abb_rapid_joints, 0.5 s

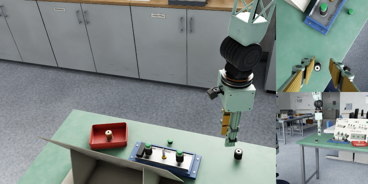R joints -43 42 128 -2 9 23, 475 405 115, 2 1 -100, 38 -93 0, 45. Torso joints 224. Camera 435 1161 921, 34 -70 -63, -93 -35 -11
MoveAbsJ [-42.6,41.6,127.9,-2.3,9.2,22.6], vmax, fine, tool0;
g_MoveTo 45.0;
Set_torso [223.7];

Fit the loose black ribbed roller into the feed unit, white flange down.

MoveAbsJ [-45.0,44.8,131.0,0.1,4.5,20.8], vmax, fine, tool0;
